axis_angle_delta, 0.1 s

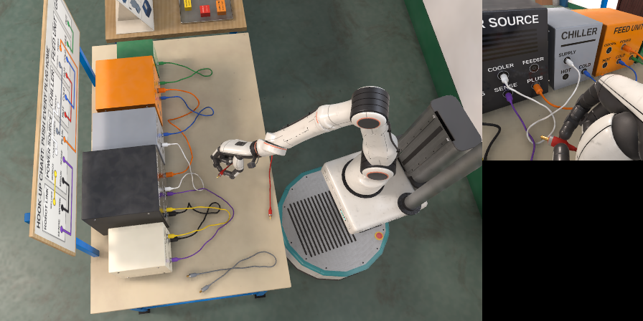R 574 -216 127, 43 27 -86, 53 -85 -1, 0, tips 24 51 155, 26 80 157, 9 64 89, -15 61 79, -31 60 72. Base. Camera 733 342 1683, -15 -35 -93, -94 33 3

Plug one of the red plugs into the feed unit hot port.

position: 1.2 -3.0 1.3; rotation: -0.13 0.10 -0.99 7.1; thumb: 0.2 1.6 -0.8; index: 0.3 -1.5 -0.9; middle: 0.0 0.0 0.0; ring: 0.0 0.0 -0.1; little: 0.1 0.0 0.0
base: 0.0 0.0 0.0
